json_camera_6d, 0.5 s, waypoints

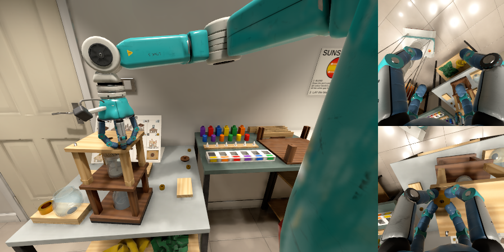R -188 47 356, 0 94 34, -58 -28 76, 18, tips 0 -14 122, 16 0 122, 0 17 122, -15 0 122. L -383 23 -193, 0 94 35, -98 6 -17, 77, tips 0 45 123, 45 0 123, 0 -46 123, -46 0 123. Base. Head -50 20. Camera 483, 0 -94 -34
{"right": {"position": [-0.188, 0.047, 0.356], "rotation": [-0.811, 0.200, -0.549, -0.585, -0.277, 0.762], "gripper": 0.018, "thumb": [0.000, -0.014, 0.122], "index": [0.016, 0.000, 0.122], "middle": [0.000, 0.017, 0.122], "ring": [-0.015, 0.000, 0.122]}, "left": {"position": [-0.383, 0.023, -0.193], "rotation": [0.184, 0.340, -0.922, -0.983, 0.060, -0.174], "gripper": 0.077, "thumb": [0.000, 0.045, 0.123], "index": [0.045, 0.000, 0.123], "middle": [0.000, -0.046, 0.123], "ring": [-0.046, 0.000, 0.123]}, "base": [0.000, 0.000, 0.000], "head": [-0.871, 0.348]}

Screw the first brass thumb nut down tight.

{"right": {"position": [-0.188, 0.047, 0.356], "rotation": [-0.856, -0.179, 0.485, 0.517, -0.289, 0.806], "gripper": 0.003, "thumb": [0.000, 0.016, 0.098], "index": [-0.024, 0.000, 0.086], "middle": [0.000, -0.024, 0.084], "ring": [0.025, 0.000, 0.084]}, "left": {"position": [-0.383, 0.023, -0.193], "rotation": [0.184, 0.340, -0.922, -0.983, 0.060, -0.174], "gripper": 0.078, "thumb": [0.000, 0.045, 0.123], "index": [0.045, 0.000, 0.123], "middle": [0.000, -0.046, 0.123], "ring": [-0.046, 0.000, 0.123]}, "base": [0.000, 0.000, 0.000], "head": [-0.870, 0.348]}
